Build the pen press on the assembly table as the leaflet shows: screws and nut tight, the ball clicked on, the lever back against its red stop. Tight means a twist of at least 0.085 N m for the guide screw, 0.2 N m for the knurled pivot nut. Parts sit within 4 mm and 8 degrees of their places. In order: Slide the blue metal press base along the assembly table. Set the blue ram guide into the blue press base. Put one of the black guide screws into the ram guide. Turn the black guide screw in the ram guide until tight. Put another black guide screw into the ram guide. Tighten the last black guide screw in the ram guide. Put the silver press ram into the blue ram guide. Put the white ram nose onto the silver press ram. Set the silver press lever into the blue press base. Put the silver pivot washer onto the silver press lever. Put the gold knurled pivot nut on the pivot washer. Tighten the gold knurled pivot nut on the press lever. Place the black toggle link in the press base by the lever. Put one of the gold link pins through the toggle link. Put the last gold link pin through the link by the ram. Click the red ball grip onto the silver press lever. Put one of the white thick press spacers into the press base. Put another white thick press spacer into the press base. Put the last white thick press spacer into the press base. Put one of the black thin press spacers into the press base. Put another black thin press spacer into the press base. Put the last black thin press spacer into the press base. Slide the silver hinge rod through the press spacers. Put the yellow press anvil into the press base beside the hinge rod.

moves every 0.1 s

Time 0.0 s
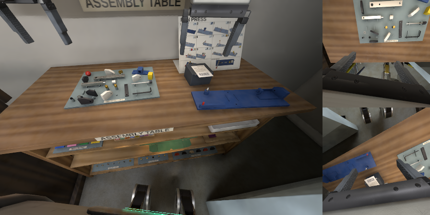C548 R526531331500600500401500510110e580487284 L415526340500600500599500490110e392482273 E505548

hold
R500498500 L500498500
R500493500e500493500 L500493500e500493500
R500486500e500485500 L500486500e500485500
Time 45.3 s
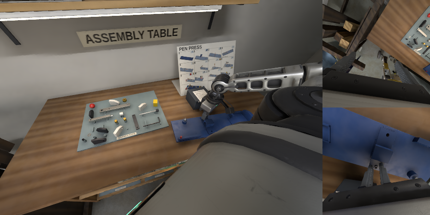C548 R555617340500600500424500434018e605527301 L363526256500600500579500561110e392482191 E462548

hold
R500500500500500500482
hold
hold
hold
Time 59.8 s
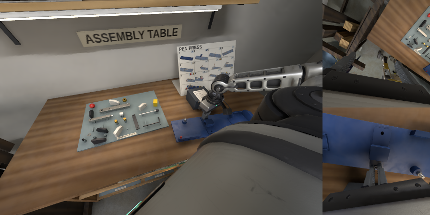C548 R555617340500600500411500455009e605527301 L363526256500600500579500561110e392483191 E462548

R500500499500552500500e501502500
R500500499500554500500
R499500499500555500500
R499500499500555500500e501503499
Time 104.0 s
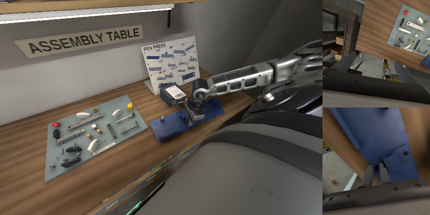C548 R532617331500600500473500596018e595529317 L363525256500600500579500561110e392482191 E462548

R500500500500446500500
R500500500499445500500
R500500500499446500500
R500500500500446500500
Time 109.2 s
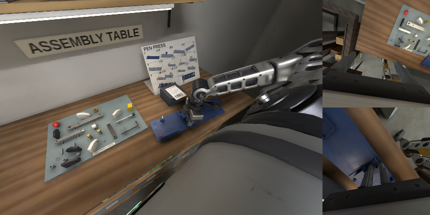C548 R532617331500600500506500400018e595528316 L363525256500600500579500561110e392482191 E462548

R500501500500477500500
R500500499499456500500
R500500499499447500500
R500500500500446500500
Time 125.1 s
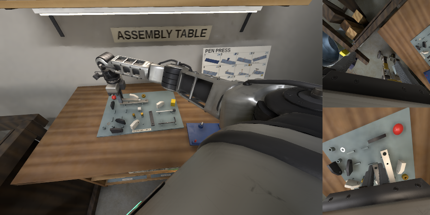C548 R441604360499600500499500600014e508551333 L363526256500600500579500561110e392482191 E462548

B500500431
B500500432
B500500437
R500499500500501499500 L500500500 B500500445
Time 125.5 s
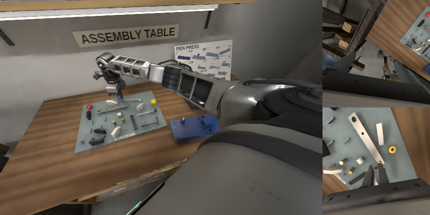C548 R441604360499600500499500600014e508551333 L363525256500600500579500561110e392482191 E462548

B500500457
L500500499 B500500471
R499499499 B500500487
R498499498500499500500 L499500498
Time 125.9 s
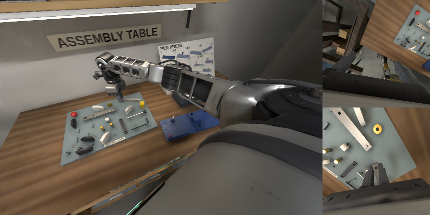C548 R441604360500600500500500600014e508550333 L363525256500600500579500561110e392482191 E462548

R499499499 L499500498
hold
hold
R500500500
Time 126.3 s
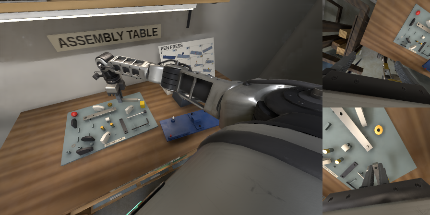C548 R441604360499600500499500600014e508550333 L363525256500600500579500561110e392482191 E462548

hold
hold
hold
R513499494500498500500
R527499487500497500500
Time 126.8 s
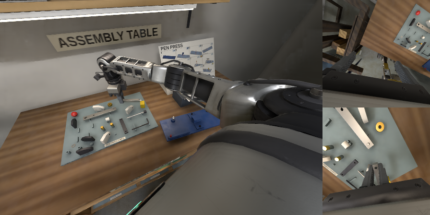C548 R445604358499600500497500600014e511551334 L363526256500600500579500561110e392482191 E462548

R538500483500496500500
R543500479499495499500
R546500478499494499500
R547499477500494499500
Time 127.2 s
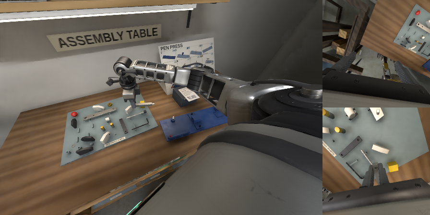C548 R463604349499600501489499599014e532555338 L363526256500600500579500561110e392482191 E462548

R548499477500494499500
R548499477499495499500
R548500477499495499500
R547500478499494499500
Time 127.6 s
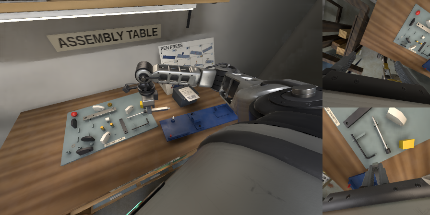C548 R484604339500600500481499598014e553555336 L363525256500600500579500561110e392482191 E462548

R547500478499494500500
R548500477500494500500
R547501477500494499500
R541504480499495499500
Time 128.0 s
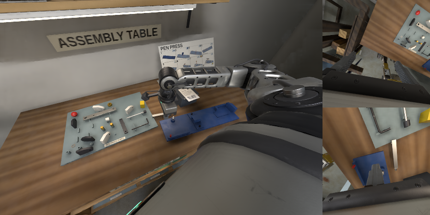C548 R504605329500600501472499596000e574548331 L363525256500600500579500561110e392482191 E462548

R523504489
hold
hold
R494501511500501501540
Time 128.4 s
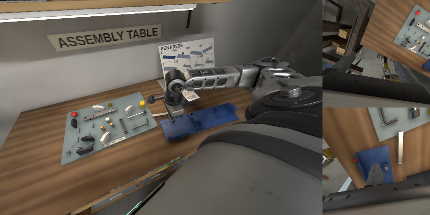C548 R508605328500600500471500596003e580545328 L363526256500600500579500561110e392482191 E462548

R489502523499501503540
R483503534499501504531
R480504541499502504500
R481509539499502504500
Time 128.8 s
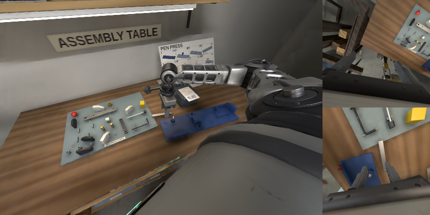C548 R500607344494600498474500596050e575548330 L363525256500600500579500561110e392482191 E462548

R484514532499502503500
R490520519500501502500
R495524507
R499521502
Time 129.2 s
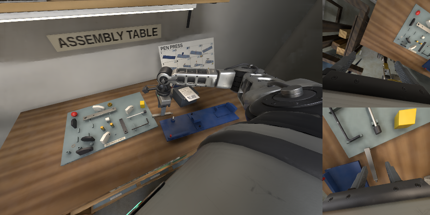C548 R496616351492600497475500597050e570553331 L363525256500600500579500561110e392482191 E462548

R499514501
R499507502
R499502502
R500499502
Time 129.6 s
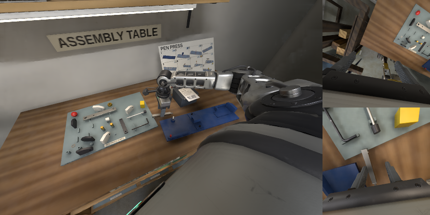C548 R496619351492600498475500597050e569554331 L363525256500600500579500561110e392482191 E462548

R500497502
R500497503
R499497504
R499497504
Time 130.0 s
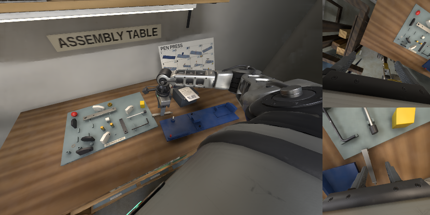C548 R496618353492600498475500597050e568554332 L363525256500600500579500561110e392482191 E462548

R499498504
R499499504
R499499504
R499499504
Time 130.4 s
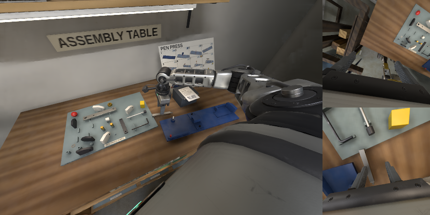C548 R495617355492600498475500597050e568554332 L363525256500600500579500561110e392482191 E462548

R498498504
R498492501
R496486497500500500488
R490485491
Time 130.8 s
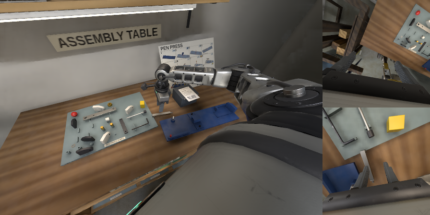C548 R494613354491600498475500597038e567553333 L363525256500600500579500561110e392482191 E462548

R485488486
R484491485
R486493487
R492496492
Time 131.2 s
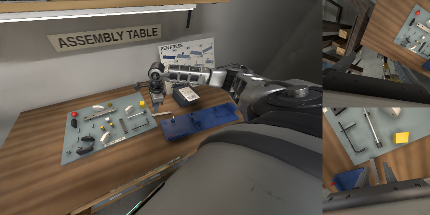C548 R487609348492600498475500597038e563554334 L363525256500600500579500561110e392482191 E462548

hold
R500500500
hold
R500501499500500500492
R503509497
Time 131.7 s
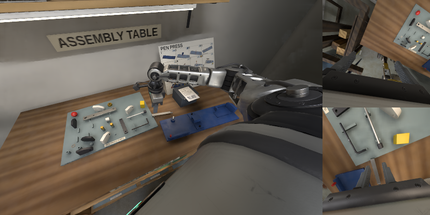C548 R487609348492600498475500597030e562554334 L363525256500600500579500561110e392482191 E462548

R507517495
R507518496
R504515497
R502512499
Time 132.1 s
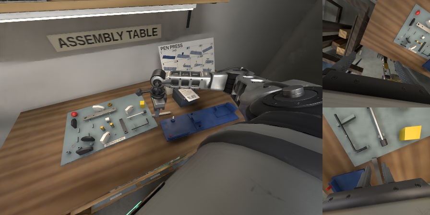C548 R489616346492600498475500597030e564556333 L363525256500600500579500561110e392482191 E462548

R501510500
hold
R500501500
R500500500500500501470
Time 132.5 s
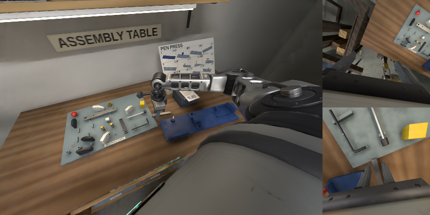C548 R490619346492600498475500597030e564557332 L363525256500600500579500561110e392482191 E462548

hold
hold
hold
R500499500498500499500
